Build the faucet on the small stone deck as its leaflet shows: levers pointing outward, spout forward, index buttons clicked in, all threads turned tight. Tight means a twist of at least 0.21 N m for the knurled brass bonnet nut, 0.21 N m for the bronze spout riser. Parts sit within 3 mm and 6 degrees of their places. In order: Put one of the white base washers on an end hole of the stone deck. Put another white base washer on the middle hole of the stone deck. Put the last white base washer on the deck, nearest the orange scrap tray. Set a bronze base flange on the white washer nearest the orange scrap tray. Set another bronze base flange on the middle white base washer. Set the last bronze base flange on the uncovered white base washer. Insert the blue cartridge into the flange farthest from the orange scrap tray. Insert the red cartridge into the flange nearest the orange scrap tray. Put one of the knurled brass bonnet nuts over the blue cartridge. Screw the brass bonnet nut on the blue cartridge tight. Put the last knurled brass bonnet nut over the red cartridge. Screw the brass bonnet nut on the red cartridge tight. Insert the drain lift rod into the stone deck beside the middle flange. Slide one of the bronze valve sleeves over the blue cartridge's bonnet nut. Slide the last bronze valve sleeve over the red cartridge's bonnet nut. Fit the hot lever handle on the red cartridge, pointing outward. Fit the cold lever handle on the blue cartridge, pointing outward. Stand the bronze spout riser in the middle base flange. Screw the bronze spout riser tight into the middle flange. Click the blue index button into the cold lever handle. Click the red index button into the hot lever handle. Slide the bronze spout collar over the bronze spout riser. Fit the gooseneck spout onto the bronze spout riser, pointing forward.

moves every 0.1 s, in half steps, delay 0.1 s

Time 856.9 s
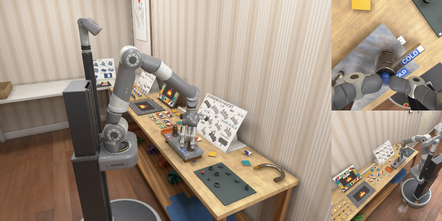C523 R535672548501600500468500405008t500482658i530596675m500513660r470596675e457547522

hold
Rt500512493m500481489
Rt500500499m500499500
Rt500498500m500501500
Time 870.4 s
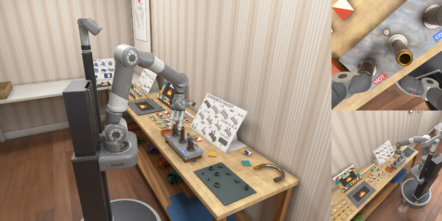C523 R521661578500600499470499405041t500467658i530624657m500531661r470622659e451545526

R541500405500510500500
R542500406497510500500
R542500406497508500500
R542500406499508499500
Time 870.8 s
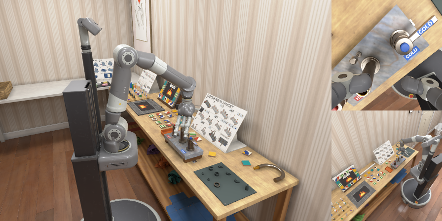C523 R530662557499600500463499407041t500467658i530624657m500531661r470622659e451545522

R539500406499508499500
R541500407499508501500
R541504407499510501500
R541510407499510499500
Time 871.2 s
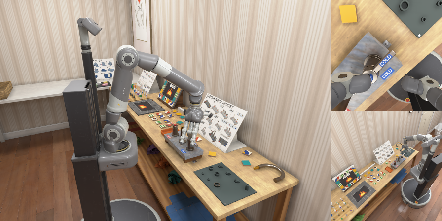C523 R539661536499600499458499409041t500467658i530624657m500531661r470622659e454546519

R540518409499508499500e534510474
R538528410499508499500
R538540413499508499500
R536548419499508499500
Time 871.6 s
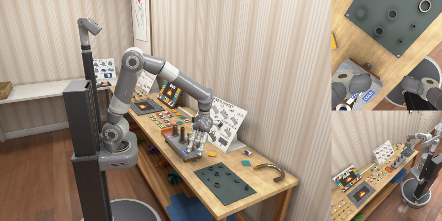C523 R548666515499600499452499413041t500467658i530624657m500531661r470622659e462548514

R535556423499508499500
R532562426499508499500
R532564429499506499500
R532566429499506499500
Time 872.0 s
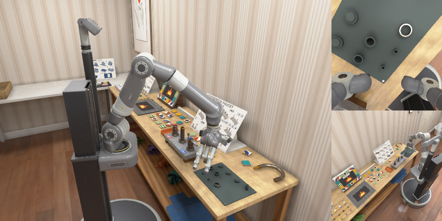C523 R556678498499600499446498416041t500467658i530624657m500531661r470622659e475554508

R528560436499506499500
R523546448499506499500
R514528467e520520475
R506512487e505508486
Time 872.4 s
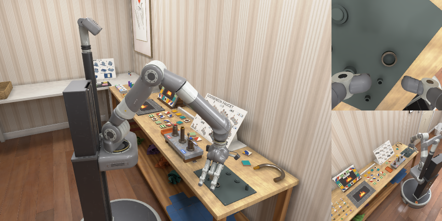C523 R562691484498600499443498418041t500467658i530624657m500531661r470622659e486562501

R501502499e499500499
Re499498501
hold
R499504499
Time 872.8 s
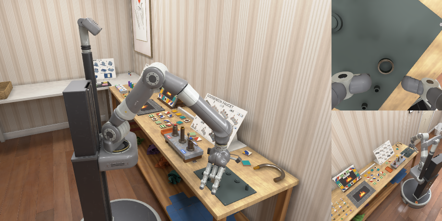C523 R563692482499600498442498418041t500467658i530624657m500531661r470622659e487563499

R499514501
R499530501
R500544500
R500544500
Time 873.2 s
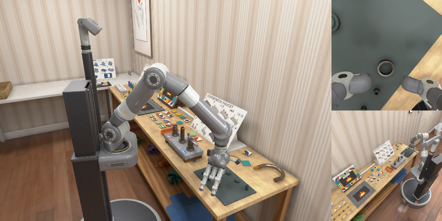C523 R562696482499600498442498418041t500467658i530624657m500531661r470622659e488564499

R500534500
R500518500501500499500
R497508500
hold
